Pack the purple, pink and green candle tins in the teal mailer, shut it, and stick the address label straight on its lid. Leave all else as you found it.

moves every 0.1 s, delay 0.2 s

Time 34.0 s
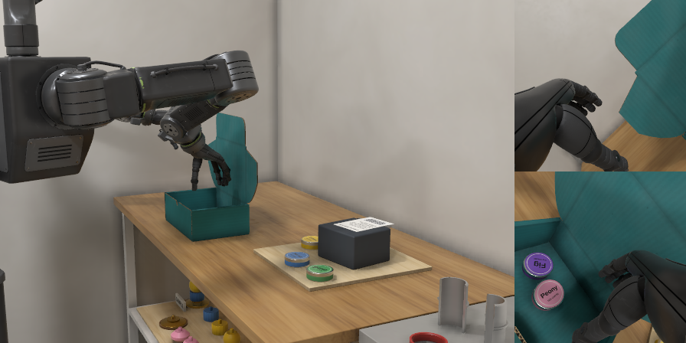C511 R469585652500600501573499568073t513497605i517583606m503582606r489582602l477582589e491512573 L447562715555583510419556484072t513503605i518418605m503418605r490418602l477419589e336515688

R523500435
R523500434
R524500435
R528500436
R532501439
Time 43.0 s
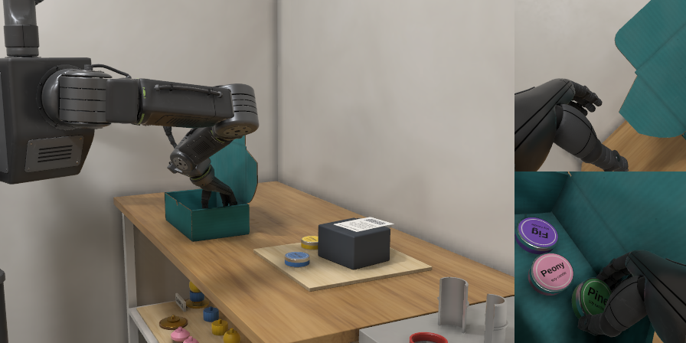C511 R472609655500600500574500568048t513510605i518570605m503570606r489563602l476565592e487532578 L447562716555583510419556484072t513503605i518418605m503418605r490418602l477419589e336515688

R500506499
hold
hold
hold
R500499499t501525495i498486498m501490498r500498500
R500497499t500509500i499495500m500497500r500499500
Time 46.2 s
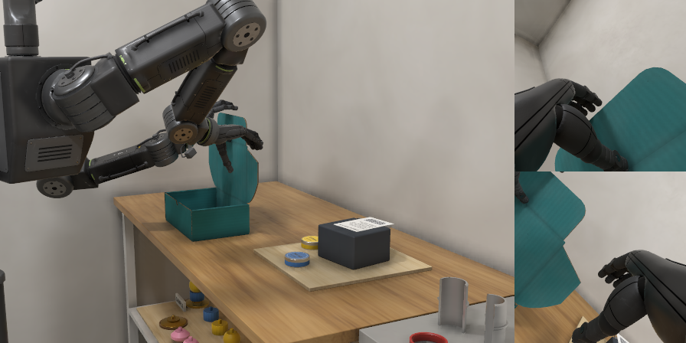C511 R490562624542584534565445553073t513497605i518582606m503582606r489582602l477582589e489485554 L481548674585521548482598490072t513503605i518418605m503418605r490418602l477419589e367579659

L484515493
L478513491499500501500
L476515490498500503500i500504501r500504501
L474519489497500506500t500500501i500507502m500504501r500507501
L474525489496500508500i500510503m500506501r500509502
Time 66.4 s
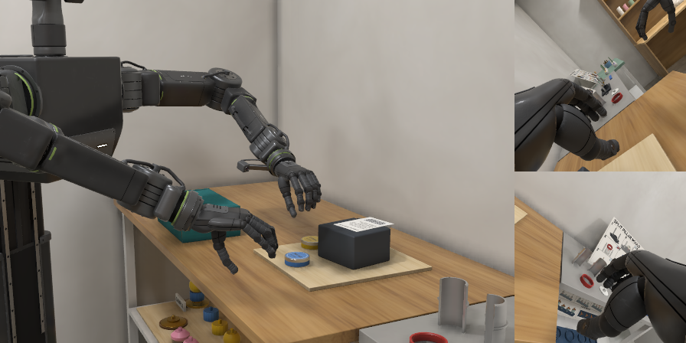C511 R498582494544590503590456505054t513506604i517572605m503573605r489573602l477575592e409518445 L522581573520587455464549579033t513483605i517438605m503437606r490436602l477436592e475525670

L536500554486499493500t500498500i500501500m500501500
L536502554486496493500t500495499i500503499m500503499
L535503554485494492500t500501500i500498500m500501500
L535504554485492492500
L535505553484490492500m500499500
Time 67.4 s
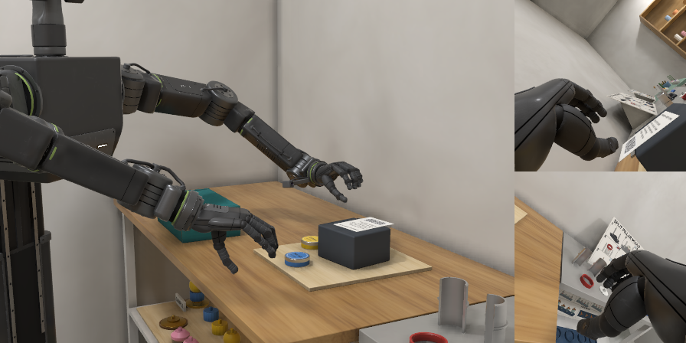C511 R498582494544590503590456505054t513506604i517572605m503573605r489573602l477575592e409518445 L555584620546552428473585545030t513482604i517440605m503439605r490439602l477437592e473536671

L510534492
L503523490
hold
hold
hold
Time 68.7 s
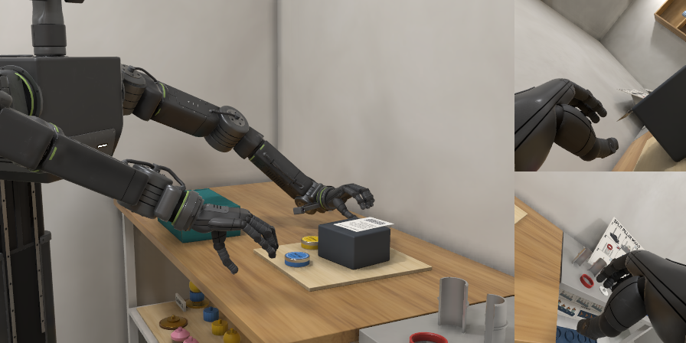C511 R498582494544590503590456505054t513506604i517572605m503573605r489573602l477575592e409518445 L561596620550547427473588539030t513482604i517440605m503439605r490439602l477437592e478549659

hold
L502499489t500498500i500501500m500502500r500502500l500502500
L505499479t500496500i500504500m500504500r500505500l500504500
L507499471t500496500m500504500l500504500
L506499470t500496500i500504500m500504500r500505500l500505500
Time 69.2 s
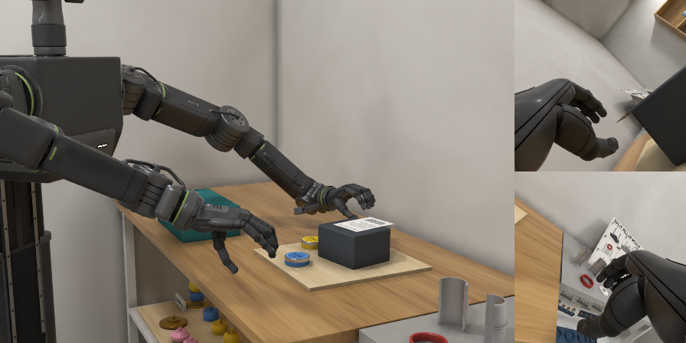C511 R498582494544590503590456505054t513506604i517572605m503573605r489573602l477575592e409518445 L562595617550547427473588539027t513480604i517441605m503441605r490440602l477439592e479549658

L504499478t500497500i500504500m500504500r500505500l500505500
Lt500497500i500504500m500504500r500505500l500505500
Lt500497500i500504500m500504500r500505500l500505500
Lt500497500i500504500m500504500r500505500l500505500
Lt500496500i500504500m500504500r500505500l500506500
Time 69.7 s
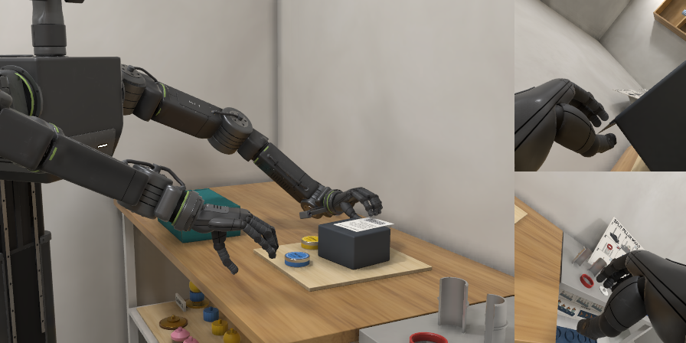C511 R498582494544590503590456505054t513506604i517572605m503573605r489573602l477575592e409518445 L564596609550547427473588539017t513476604i517446605m503447605r490447602l477446592e481550655

Lt500496500i500504500m500505500r500505500l500506500
Lt500496500i500504500m500505500r500505500l500506500
L498496500t500496500i500504500m500505500r500505500
L498484500t500496500i500504500m500505500l500503500e502487508
L499470500t499496500i500505500m500504500
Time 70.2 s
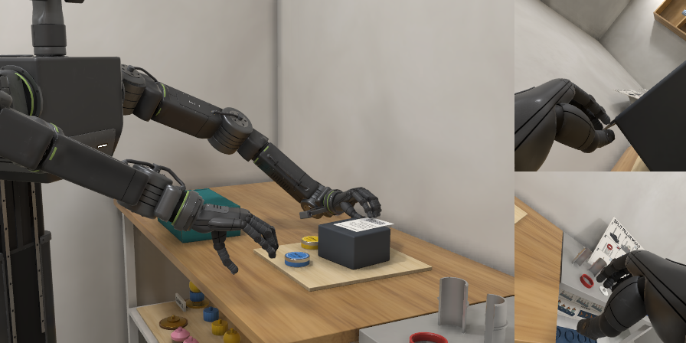C511 R498582494544590503590456505054t513506604i517572605m503573605r489573602l477575592e409518445 L564595609550547427473588539004t513470604i517453605m503454605r490456602l477455592e481550655

L499457500t499496500
L498449501t499495500i500503500m500501500
L498449501t500493497i500504498m500502499r500504500l500504500
L498455500t502479490i499511494m501506496
L498471500t505468481i499518490m501510494
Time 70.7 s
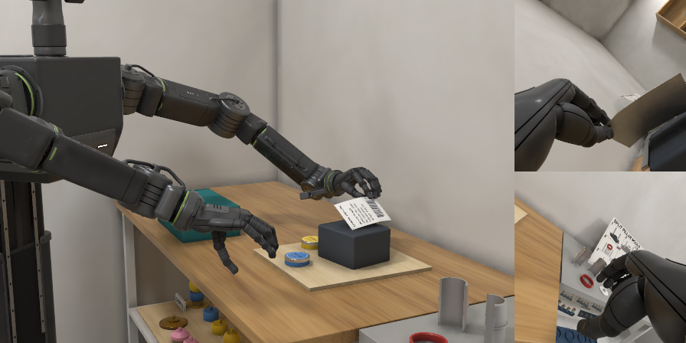C511 R498582494544590503590456505054t513506604i517572605m503573605r489573602l477575592e409518445 L564581609551547428473588539000t513467605i517456606m503457606r490458602l477456592e479541662

L499485500t505466479i499519490m501511494
Lt505468480i499520489
hold
Lt504470482i499521489m500511494
hold
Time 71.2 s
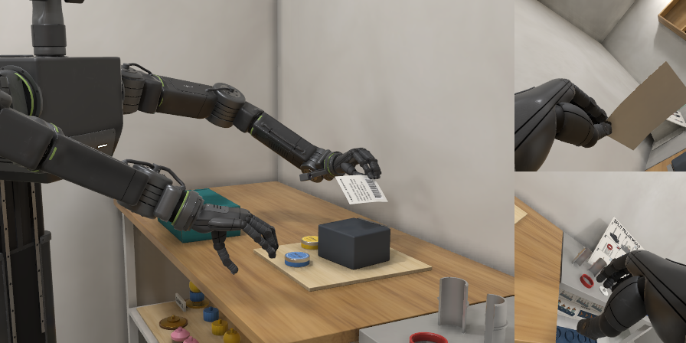C511 R498582494543590503590456505054t513506604i517572605m503573605r489573602l477575592e409518445 L564572609550547428473588539000t514463603i518456605m505457605r490461602l477460592e477535667

L498499499m499512493 B500500502
B499499509
B499498520
B498496530
B497495540
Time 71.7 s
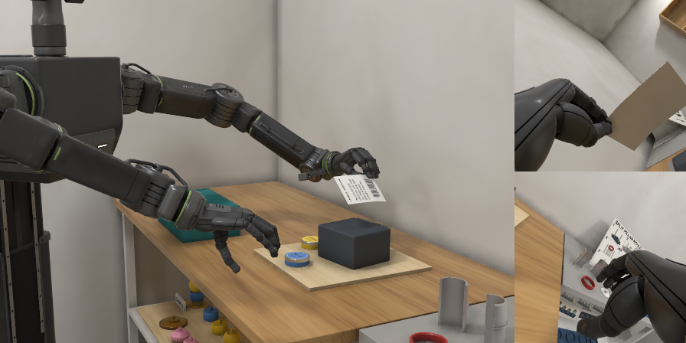C511 R499582496543590504590456507054t513506604i517572605m503573605r489573602l477575592e410518446 L563572612552547428473588538000t514463603i517456605m505457605r490461602l477460592e475535668

B496494549
B496493558
B496493565
B496492570
B495491574
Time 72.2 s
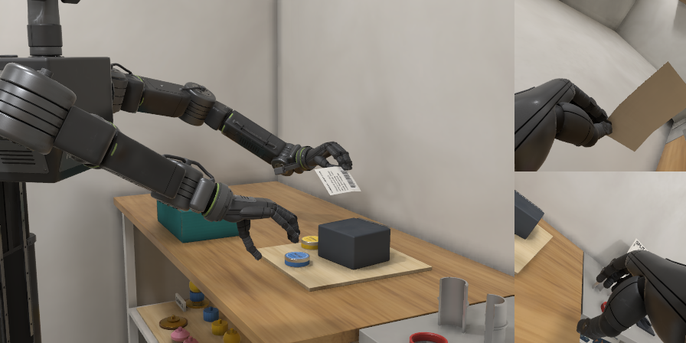C511 R508582516542590511587456523054t513506604i517572605m503573605r489573602l477575592e428518449 L550572641564547439466588533000t514463603i517456605m505457605r490461602l477460592e456535680

B495491578
B495491579
B495490579
B495491578
B495491575
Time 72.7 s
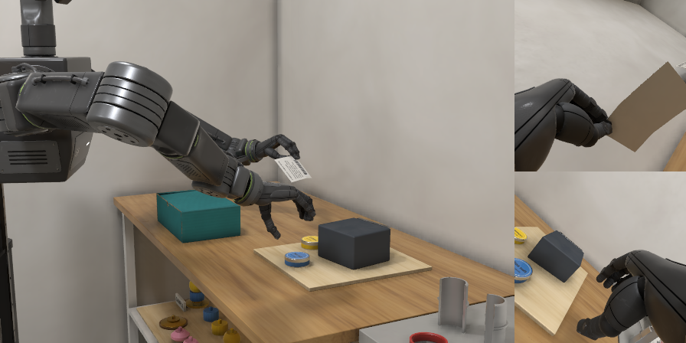C511 R516582553536590524575456549054t513506604i517572605m503573605r489573602l477575592e463518466 L517572685580547462458588520000t514463603i517456605m505457605r490461602l477460592e412535692

B495492571
Lt503471482i498522488m499513492 B496492565
B496493558
B496494550
Li498521488m500511493 B497496542
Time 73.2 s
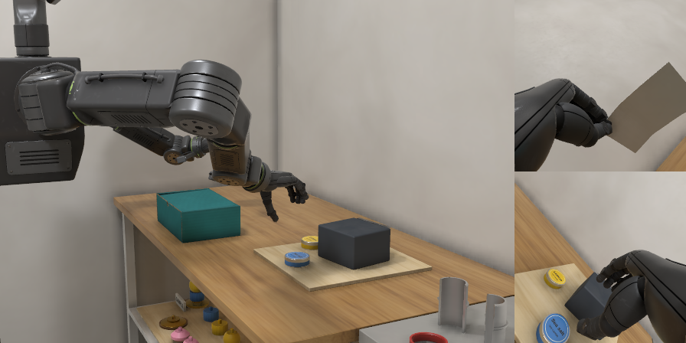C511 R513582584529590533560456567054t513506604i517572605m503573605r489573602l477575592e484518486 L480572712587547484454588509000t514463603i518456605m504458605r490461602l477460592e376535692

B498496532
B499497521
Lm499512492 B500499511
hold
hold
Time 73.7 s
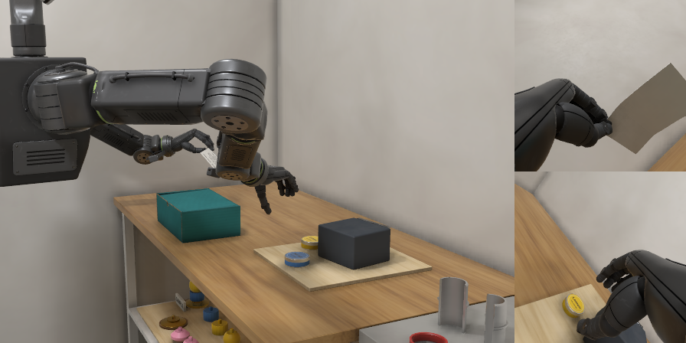C511 R510582596525590535553456573054t513506604i517572605m503573605r489573602l477575592e491518496 L463572720588547493453588504000t514463603i518456605m506458605r490462602l477460592e363535689

hold
R498499500500499500500t500501500m500499500 L499499496
R492499506499496501500t500506500i500495500m500495500r500495500l500495500e502500506 L498500484500497501500
R485500515497492502500e504501511 L496501470500493503500
R476500525495487503500t500505500i500495500m500495500e507496523 L494502453500489504500
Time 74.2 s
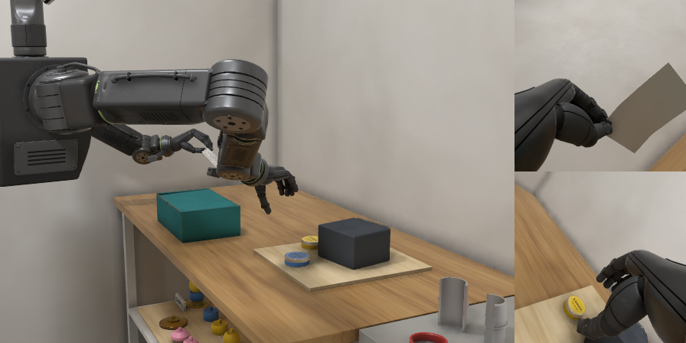C511 R509582596525590536552457574053t513507604i517572605m503572605r489573602l477574592e492518496 L463572719588547493453588504000t514463603i517456605m505458605r490462602l477460592e362535689

R470499533494483504500t500504500i500495500m500495500r500495500l500496500e509487533 L492502440500487505500
R466499537493481505500t500504500i500495500m500495500r500495500l500496500 L491503432499487506500
R465500539493480505500t500504500i500495500m500495500r500495500l500496500 L491504428499487507500t503472483i498522488m500512493
R464500539492480505500t500504500i500495500m500495500r500494500l500496500 L492504428499487507500
R464499539493480505500t500504500i500495500m500495500r500494500l500496500 L491506431500487507500
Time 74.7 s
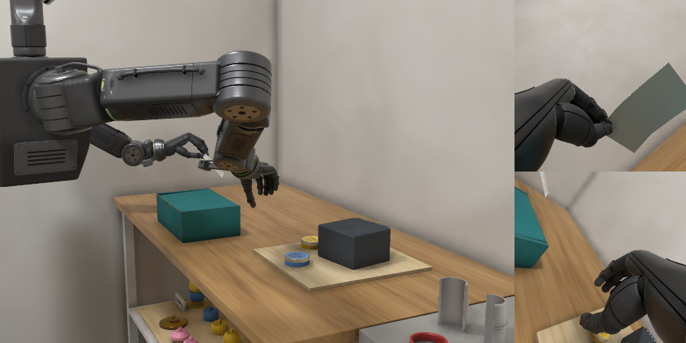C511 R498583608513594532537466586037t513514604i517564605m503564605r489564603l477566592e494515506 L461573699585552508448585494000t514463603i517456605m505458605r490462602l477460592e349533687

R464499539493480505500t500504500i500495500m500495500r500494500l500496500 L485511444500489507500m501511494
R464499539493480505500t500504500i500495500m500495500r500494500l500496500 L479517459500491506500
R464499539493480505500t500504500i500495500m500495500r500494500l500496500 L476523477
R465499538493481505500t499504500i500495500m500495500r500494500l500495500 L476526490
R470499533494483504500t499504500i500495500m500495500r500494500l500495500 L480527497
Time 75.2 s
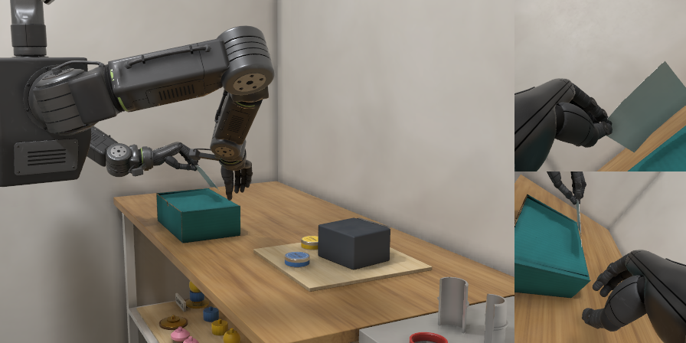C511 R482583625497597522511478597024t513520604i517556605m503556605r489556603l477561592e494504529 L455578675577560522443580484000t514463603i518456605m503458605r490462602l477460592e346535686

R476499526495487503500t500504500i500495500m500495500r500494500l500495500 L485526499
R485499515497492502500t500504500i500494500m500495500r500494500l500495500 L491523500e506506500
R493499506t500505500i500494500m500495500r500494499l500494500 L494519499
Rt500505500i500494500m500495500r500495499l500494500 L497512499
Rt500505500i500494500m500495500l500494500 L498506498
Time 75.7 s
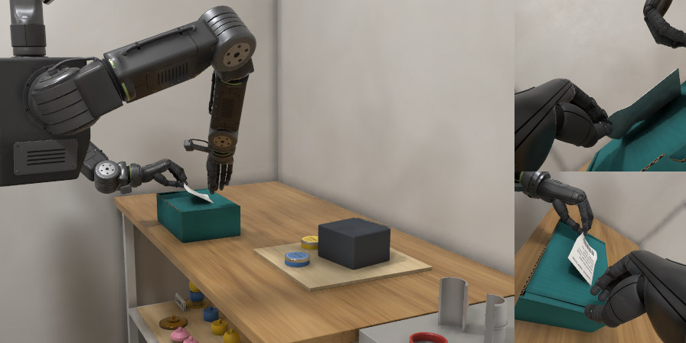C511 R471583637489599513492486599011t513525604i517549606m503549605r489547603l477553592e485495552 L448589674577560522443580483000t514464603i518456605m503458605r490462602l477460592e345538685

Rt500505500m500495500l500494500
Rt500505500
Rt500505500
Rt500505500
Rt501509497i500494498m500497499
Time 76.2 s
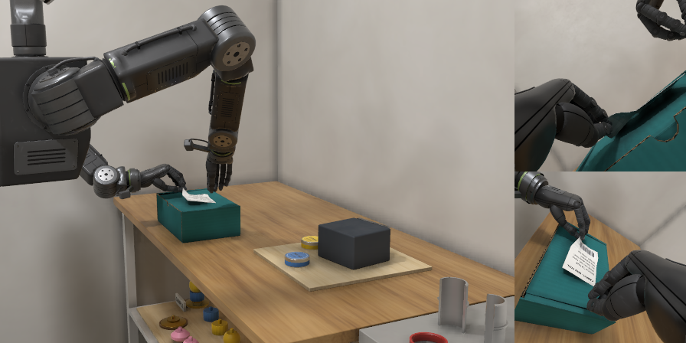C511 R471583637489598513492486599000t513532605i517542606m503542606r489543602l476545592e484494553 L447592674577560522442580483000t514464603i518456605m503458605r490462602l477460592e346539685

Rt503521490i499488495m501494497
Rt502519491i499489495m501495497 L499499499
Rt502512495i499492497m501498498
Rt501503498i500495498m500500499 Lt502472484i498522487m501511493
Rt501500500i500497499m499500500 L499499499
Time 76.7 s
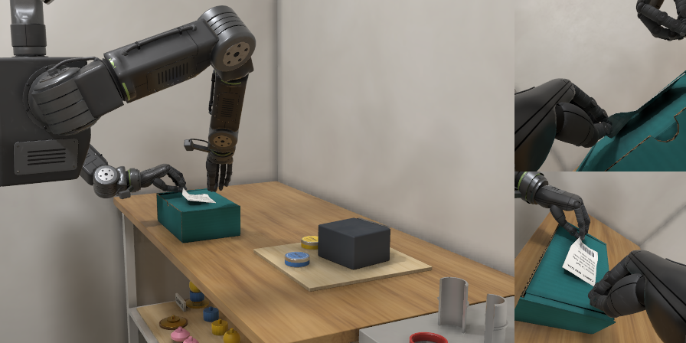C511 R471583637489598513492486599000t512538603i518543606m504540605r489543602l476544592e484494553 L447592674577560522442580483000t514464603i518456605m503458605r490462602l477460592e346538685

Rt500501499
Rt500502499
hold
R498501504i500499500m501500500 L499499498500499500500
R495505514 L499499497500497500500
R491509526 L498499497500495500500
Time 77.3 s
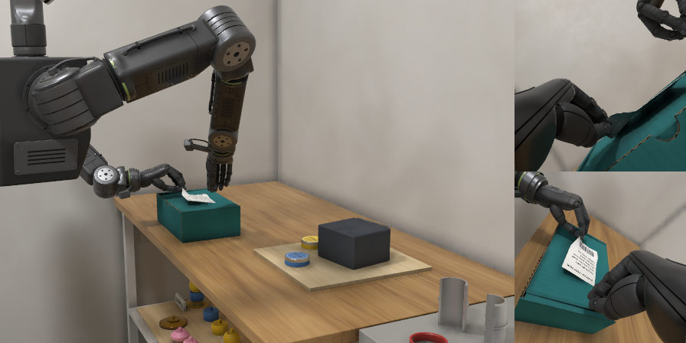C511 R471583637489598513492486599000t512534604i518541605m503541605r489543602l476544592e484494553 L447591674577560522442580483000t514464603i517457605m504458605r490462602l477460592e346538685

R487513537 L498499497500494500500
R486513540m500499500 L498500497500495500500
R488511537
R491508526
R495504513
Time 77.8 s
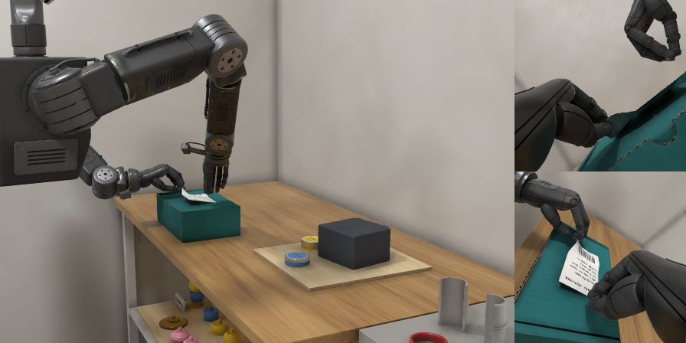C511 R467588650488599512491487599000t512535604i518542606m504541605r489543602l476544592e478499567 L447592673575560527444580479000t514464603i517457605m504458605r490462602l477460592e347540685

hold
hold
Rt501503499
hold
R499501500
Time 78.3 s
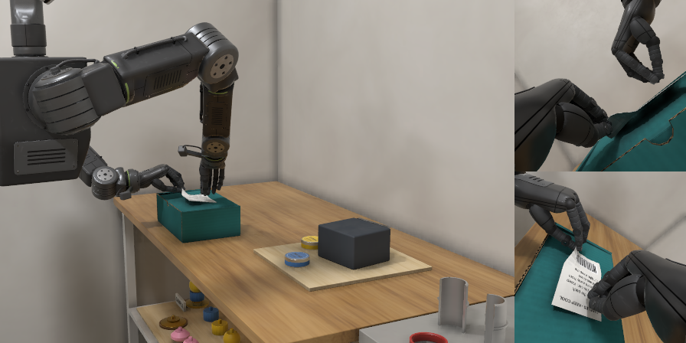C511 R465589655488598513492486599000t512535604i518542606m504541605r489543602l476544592e476501570 L447592673575560528444580479000t514464603i517457605m504458605r490462602l477460592e347540685

R499507501 Lt502473484m500512492
R498514503
R498516504
R497515503
R498509501
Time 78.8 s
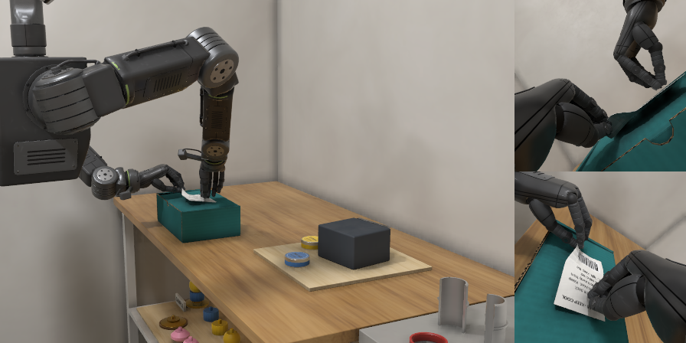C511 R464592656488598513492486599000t512535604i518542606m504541605r489543602l476544592e476503571 L447592673575560528444580479000t514464603i517457605m504458605r490462602l477460592e347540685

R498504500t501510497i499494497m500499499
R496498507t503523490i498486494m500495498
R493493515t505533480i497480489m501492495e487498514
R491497522t506532480e483504519
R490504522t506529481i497480489e484512519
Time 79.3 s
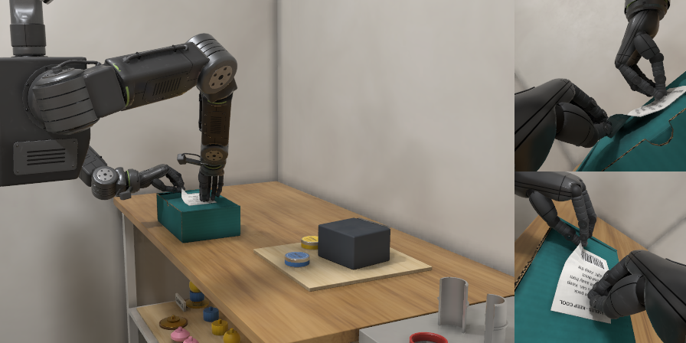C511 R464594658489598513492486599000t512539603i518542606m503539604r489543602l476544592e475506573 L447592673575560528444580479000t514464603i517457605m504458605r490462602l477460592e347540685

R493508515t506525483e488513514
R496504508m502493496e495511508
R496497508e493503507 L500499498500499500500
R494492512t506522485i498485492e490500509
R493497516t504519487i498487494m500494498e488506511
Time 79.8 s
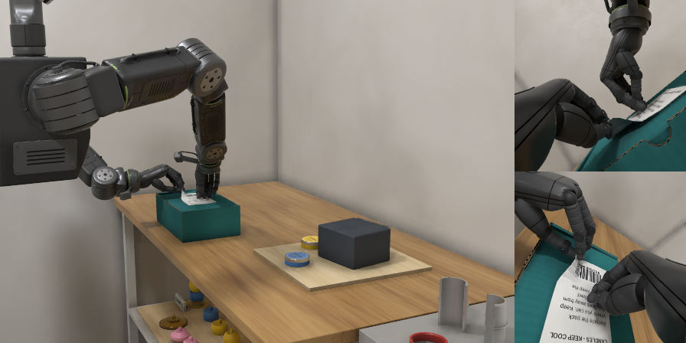C511 R461594666489599513492486599000t512546600i518537603m504538603r489542601l476544592e469508579 L447592673575560528444580479000t513464603i517457605m504458605r490462602l477460592e347540685

R493505516t502512492i499490495m500496498 L500499499500500500500
R496508510t501504498i500494498m500498500
Rt501495503i502499500m500502502
R499504501t500492504i503501499m500503502
Rt499492504i501502500
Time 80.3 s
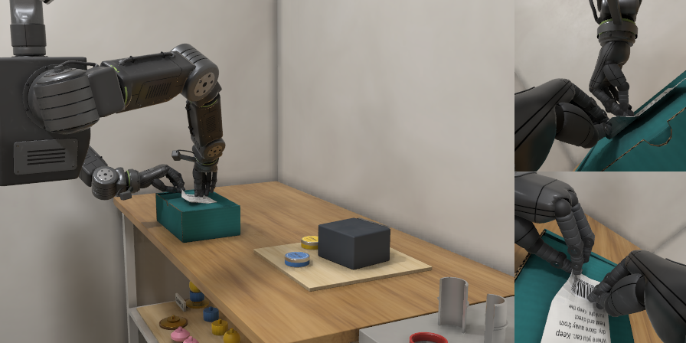C511 R459595672489599513492486599000t512544600i519539605m503537603r489542602l476544592e465511583 L447591673574560529444580479000t514464603i517457605m504458605r490462602l477460592e347540685

R499504499t498492503
Rt498494502 L499499499
hold
Rt497494501i501501501
L500498499t501485494i499511495m500507497
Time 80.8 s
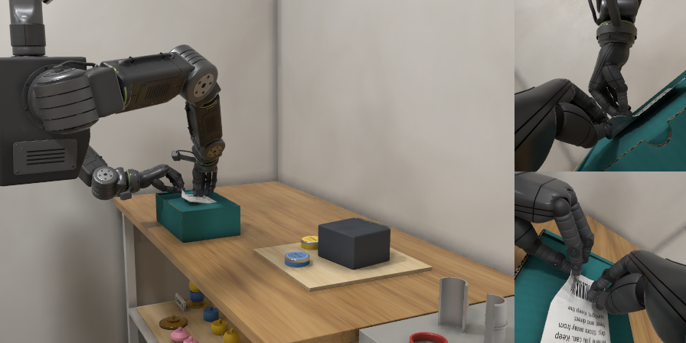C511 R459595672489598513492486599000t512544601i520540604m503537602r489542601l476544592e464512583 L447592673574560528443580479000t514464603i517457605m504458605r490462602l477460592e347540685

Rt497493501 L501497499t499500500i500501500m500501500
L502496499t500501500i500499500m500499500r500499500l500499500
Rt496494502i501502501 L502495500t500501500i501498500m500498500r500498500l500498500
Rt496494502r500500501 L502495500t500501499i500498499m500497499r500497500l500497500
Ri502502501 L500495499t501501499i500497500m500497500r500496500l500496500
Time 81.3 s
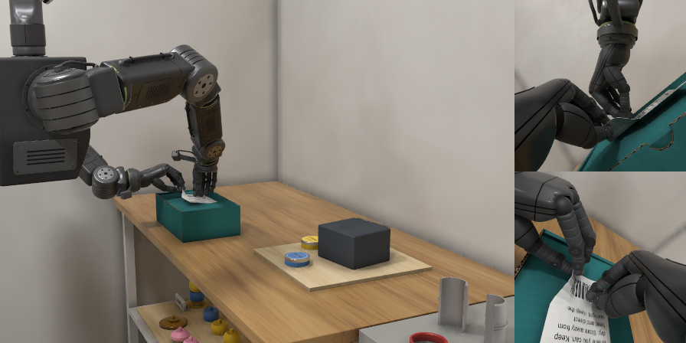C511 R459595672489598513492486599000t512543600i520540605m503537602r489542601l476544592e464512583 L447591673574560528444580479000t513467604i517456605m504457605r490461602l477460592e347540685

Rt496494501 L497496498t500508499i500491500m500490500r500485501l499488501
Ri502503501m499504503 L492496496t500512500i500488501m500488501r500483501l499485500
Rt495494501 L485496492t499512499r500487500l500488500
L478496489t498508499r500494499l501495499
L473496489r500498499l501495499
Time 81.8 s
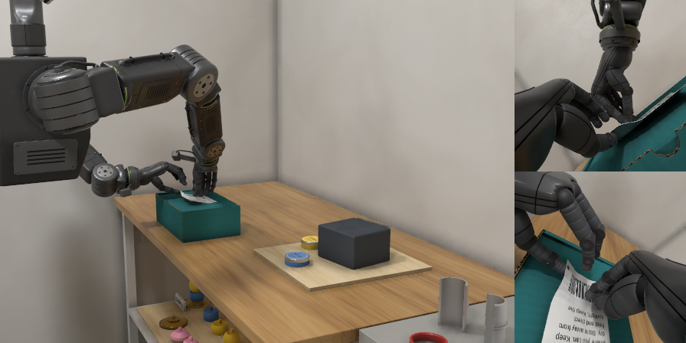C511 R459595672489598513492486599000t512542600i522540605m503537603r490541602l476544592e464511583 L446589672575560528444580479023t514480604i517444605m504445605r490444603l476445592e346539685

L473495492m499499500
R494500498500499501500 L473492499t498501501l500497500
R483493498500498501500 L472488508t499499501
R473494498 L470483516t499498501
R468501496 L468477522t500497501
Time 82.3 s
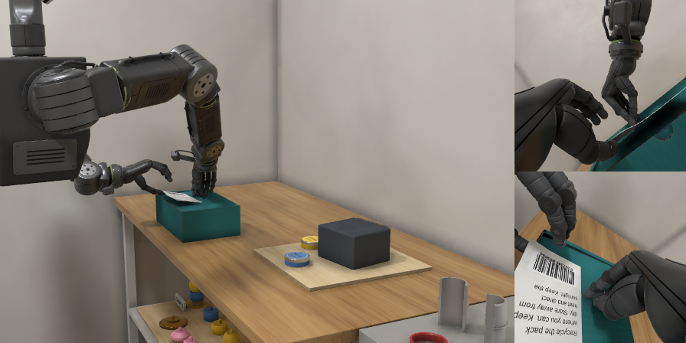C511 R457595672488598513491486599000t512542600i522542605m503537604r489542602l476544592e464511584 L434587671574560528444580479030t512485604i517443606m503442606r490442602l477440592e337533683

R472507495 L470475523t500496500
R483508495 L476477521t501496500
R495501493 L484484515
R503494485 Lt501498500
R508494479 L497497503
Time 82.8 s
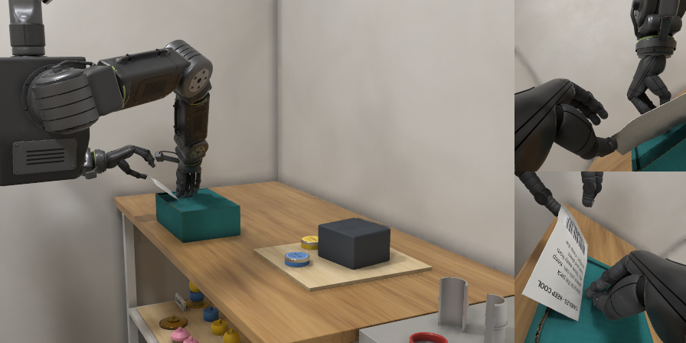C511 R448595671489598513490485598000t512542600i522542606m503537603r489542602l476544592e462509585 L423578679575560528443580479025t512480605i517443606m503442606r490442602l477440592e325519678

R511500474
R509506477i499500500
R505507485
R504500489 L499499499
R506494485
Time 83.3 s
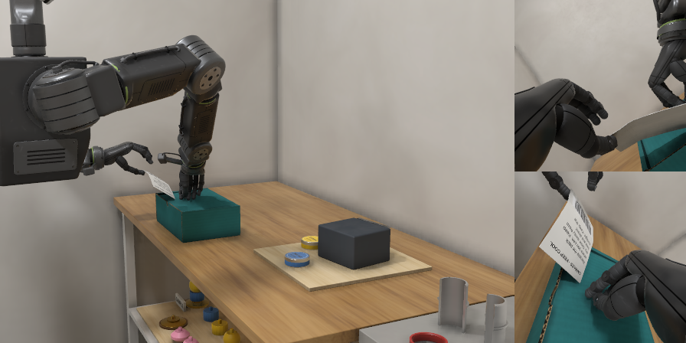C511 R451595663488598514490485598000t512542600i522542606m503537604r489542602l476544592e469507579 L422577680575560528444580479024t513479605i517443606m503442606r490442602l477440592e324518677

R509494478
R511500474
R509507477m500503501 Lt500501500
R505507486
R502504494
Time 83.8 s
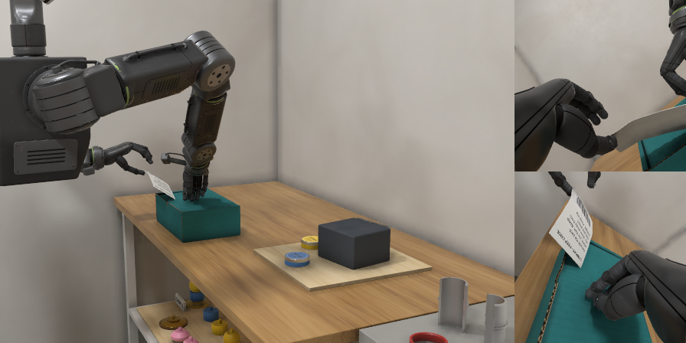C511 R454594656488598513490485598000t512542600i522542606m503538604r489542602l476544592e474505574 L422577680575560528444580479024t513479605i517443606m503442606r490442602l477440592e324518677

Rt495494502
hold
hold
hold
hold
R502495495i501500500 Lt501500499
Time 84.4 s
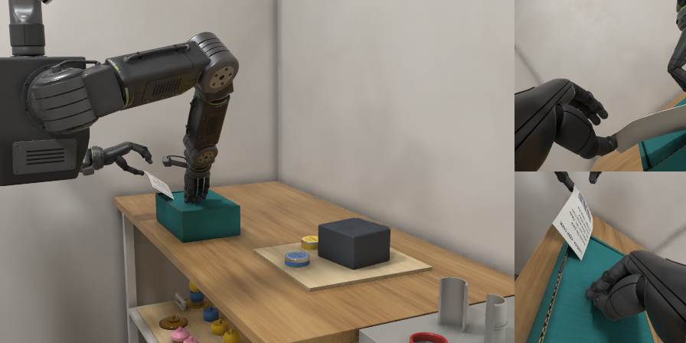C511 R455595654489598514490485598000t512542600i522542606m503538603r489543602l476544592e476506571 L422577680575560528444580479025t512480605i517443606m503442606r490442602l477440592e324518677

R505486490 L501500498
R513479481 L507501495
R522476473 L512502492
R528478467 L517503489
R531480466i499500500 L519504489
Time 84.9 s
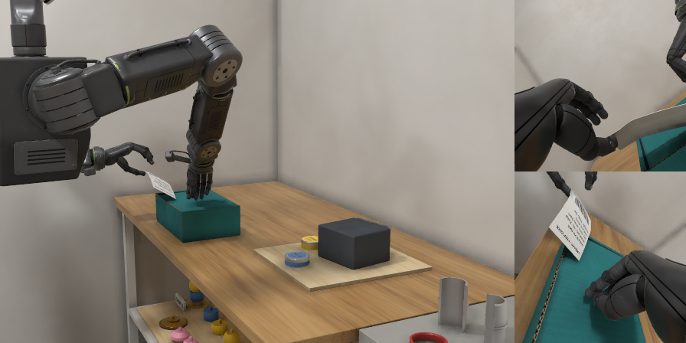C511 R458591650488598513490486598000t513542600i523542606m503538603r489542602l476544592e478502568 L423578680575560528444580479025t513480604i517443606m503442606r490442602l477440592e324518677

R528484470 L519505488t500500501
R522488477 L518504489
R513493485 L512503492
hold
Lt499500500
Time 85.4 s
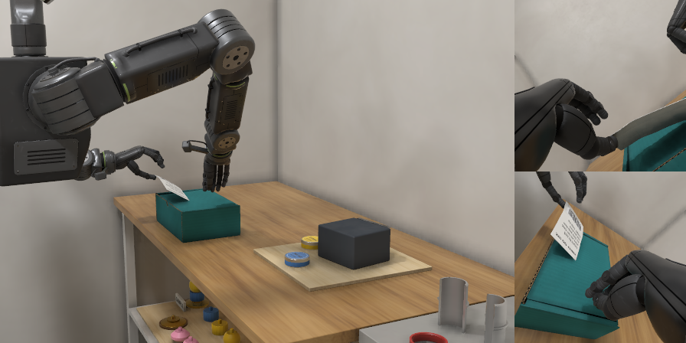C511 R470584638488598513490485598000t512542600i522542606m503538603r489542602l476544592e484495553 L432580676575560528444580479025t513480605i517443606m503442606r490442602l477440592e331526681

hold
hold
R500499499500501500500
L506500497498500499500
L516501496495500497500
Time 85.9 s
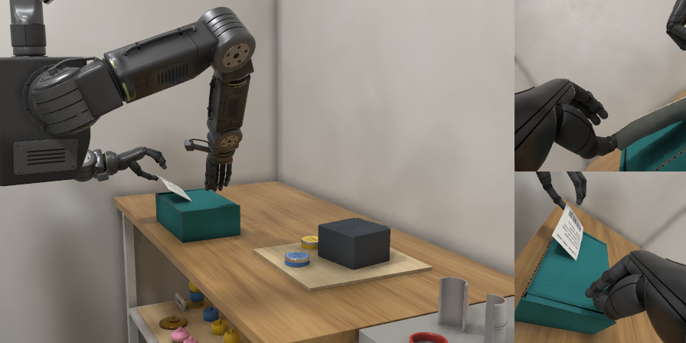C511 R470583638488598513490486598000t512542600i522542606m503538603r489542602l476544592e485495553 L432580675575560528444580479025t512480605i517443606m503442606r490442602l477440592e332526682

L526502495492501496500t500499500
Rm499503502 L531503495490501496500
L529506495491500496500
L522511494493500497500
L514514495
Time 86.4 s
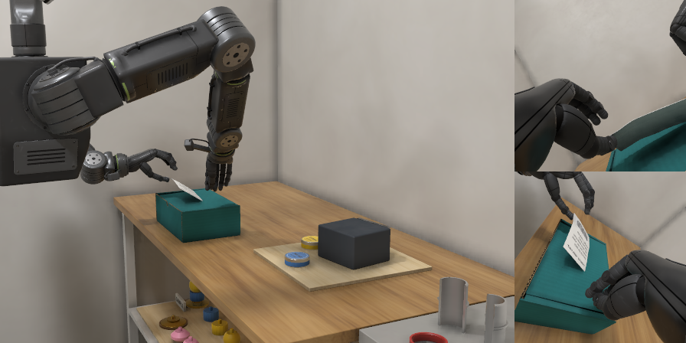C511 R471583638488598513491486599000t512542600i522542606m503538604r489542602l476544592e484495553 L441581674577559522447580471024t512479605i517443606m503442606r490442602l477440592e337531683

L508517496t500501500
L504514497
hold
hold
hold
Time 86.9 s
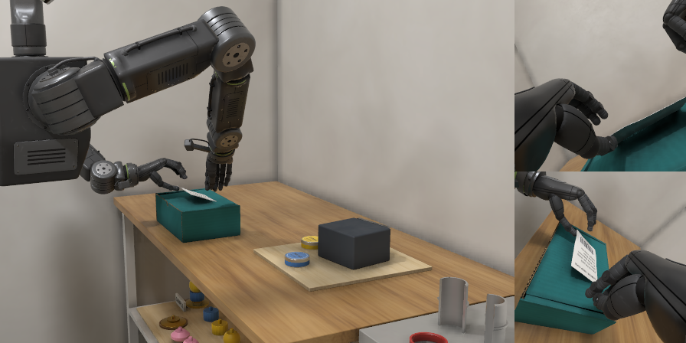C511 R471583638488598513491486599000t512542600i522542606m503538604r489542602l476544592e484495553 L446587673579558519449580468025t512480605i517443606m503442606r490442602l477440592e344538685

hold
R497503508i500499500 L499501499500502500500
R493507519 L499503499500503500500
R489511532500499500500 L499504500500504500500
R486513540 L499504500500504500500
R487512538m500503501
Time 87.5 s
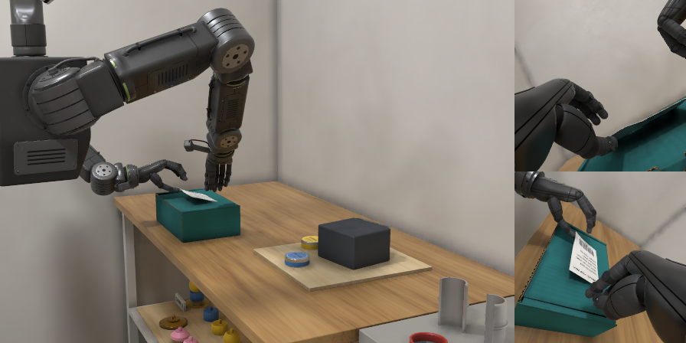C511 R469585642488598513491486599000t512542600i522541605m503538604r489542602l476544592e482497559 L446588673579559518448580469025t512480605i517443606m503442606r490442602l477440592e344538685

R489510531 L499501499500502500500t501500500
R493506518
R496502508
hold
hold
